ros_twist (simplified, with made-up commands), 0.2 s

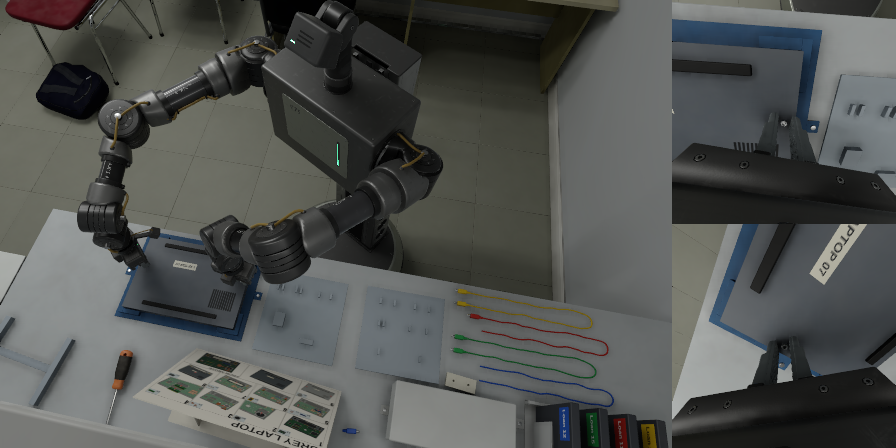R 636 -245 41, 0 0 -100, 24 97 0, 17. L 483 13 41, 0 0 -100, -36 93 0, 17. Base. Camera 599 484 1239, -33 -29 -90, -67 74 0

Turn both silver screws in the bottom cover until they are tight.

right_twist: {linear: {x: 0.003, y: 0.004, z: 0.000}, angular: {x: 0.00, y: -0.01, z: 1.92}}
right_gripper: {position: 0.017}
left_twist: {linear: {x: 0.005, y: 0.003, z: 0.000}, angular: {x: -0.01, y: 0.02, z: 1.93}}
left_gripper: {position: 0.017}
cmd_vel: {linear: {x: 0.000, y: 0.000}, angular: {z: 0.00}}
